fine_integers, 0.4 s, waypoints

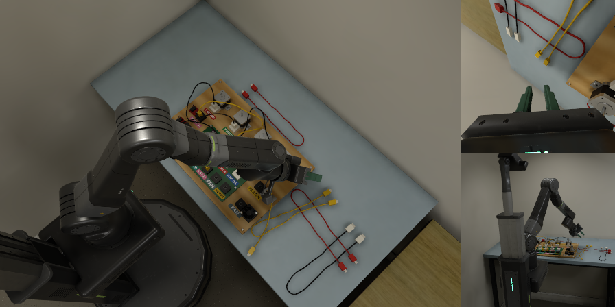R 595 -333 112, 59 -48 -65, -13 73 -66, 24. Base. Camera 230 -498 1237, 20 32 -93, 74 -67 -7
59500,-33263,11235,-4659,24014,-8631,2387,0,0,0

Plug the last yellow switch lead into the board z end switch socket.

60359,-38212,9272,580,23377,-6081,2387,43,-20,-3
